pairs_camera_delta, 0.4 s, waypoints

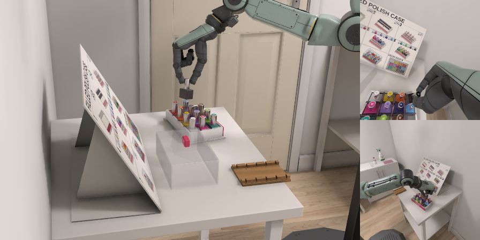R 20 -123 1437, -7 97 24, -100 -7 -1, 4, tips 19 39 149, 21 70 150, 8 54 76, -14 51 68. Base. Camera 632, 2 -91 -42

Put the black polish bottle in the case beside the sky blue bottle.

position x=+33 y=+0 z=+34 rotation rx=-3.7 ry=+13.2 rz=+7.5 grip=-4 thumb thumb_x=+1 thumb_y=+9 thumb_z=-3 index index_x=+2 index_y=-8 index_z=-2 middle middle_x=+0 middle_y=+0 middle_z=+0 ring ring_x=+0 ring_y=+0 ring_z=+0 | base forward=+0 left=+0 turn_left=+0.0
